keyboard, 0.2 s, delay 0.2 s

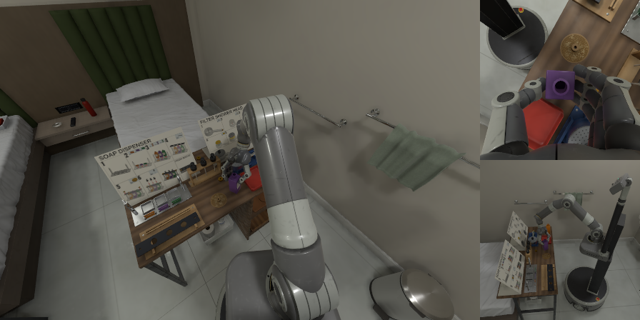R -27 724 535, -21 90 -38, -87 0 48, 44, tips 0 -35 175, 30 32 178, 0 33 178, -30 32 178. Base. Camera 823, 0 74 68, 100 0 0

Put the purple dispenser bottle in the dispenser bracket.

> a21 r19 s17 e1 x15
